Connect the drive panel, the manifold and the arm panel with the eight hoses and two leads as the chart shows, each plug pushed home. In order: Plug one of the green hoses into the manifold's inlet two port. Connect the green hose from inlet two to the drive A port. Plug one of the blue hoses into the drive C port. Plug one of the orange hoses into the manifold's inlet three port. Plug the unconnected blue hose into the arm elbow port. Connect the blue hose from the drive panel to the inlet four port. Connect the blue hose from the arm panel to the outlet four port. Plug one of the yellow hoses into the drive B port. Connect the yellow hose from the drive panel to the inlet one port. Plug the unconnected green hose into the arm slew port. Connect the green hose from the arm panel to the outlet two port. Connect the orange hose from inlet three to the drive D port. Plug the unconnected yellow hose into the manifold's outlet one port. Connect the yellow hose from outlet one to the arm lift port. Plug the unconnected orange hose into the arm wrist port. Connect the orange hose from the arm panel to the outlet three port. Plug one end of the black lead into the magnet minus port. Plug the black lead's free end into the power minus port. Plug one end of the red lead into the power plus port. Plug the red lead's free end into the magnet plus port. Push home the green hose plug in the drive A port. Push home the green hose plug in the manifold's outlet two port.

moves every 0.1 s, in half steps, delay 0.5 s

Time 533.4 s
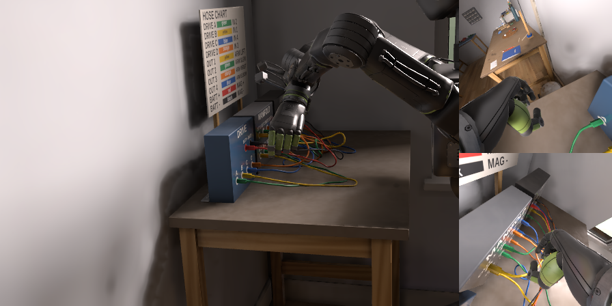C515 R536585674479598497530509595009t518530607i518564608m506543574r490540566l478539560e599524693 L518585583477597508531500595009t517470606i518436608m506457574r490460566l478460559e556516535

R493522500
R499516497
R501510498
R502506501i499501501
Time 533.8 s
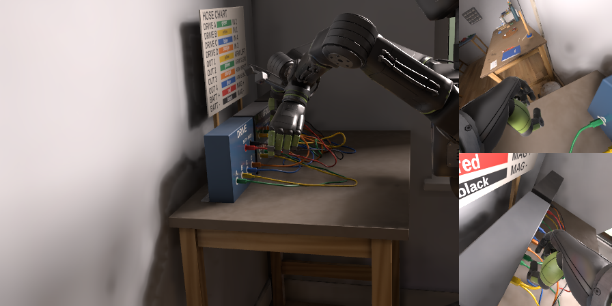C515 R525588679479598494526512596009t518530607i518564608m506543574r490540566l478539560e596528692 L518585583477597508531500595009t517470606i518436608m506457574r490460566l478460559e556516535

hold
hold
hold
R503502502
